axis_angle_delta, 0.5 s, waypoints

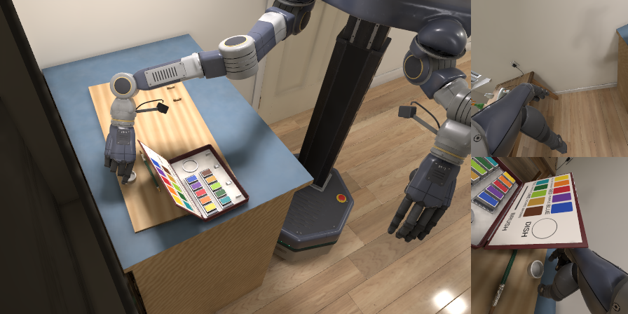R 684 -388 51, 18 -19 -97, 72 69 0, 34, tips 15 13 125, 15 81 126, 6 43 75, -10 40 66, -21 39 60. L 537 281 247, 0 0 -100, -100 0 0, 96, tips 15 12 123, 21 -106 124, 4 -106 125, -13 -107 122, -28 -104 102. Base. Camera 1093 145 877, -58 -28 -76, -51 86 8

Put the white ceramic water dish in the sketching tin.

right position: -0.7 0.9 -2.1; rotation: 0.04 0.20 0.98 0.4; gripper: 3.4; thumb: 0.0 0.0 0.0; index: 0.0 0.0 0.0; middle: 0.0 0.0 -0.1; ring: 0.0 0.0 0.0; little: 0.0 0.0 0.0
left position: 0.0 0.0 0.0; rotation: -0.98 0.20 0.01 0.1
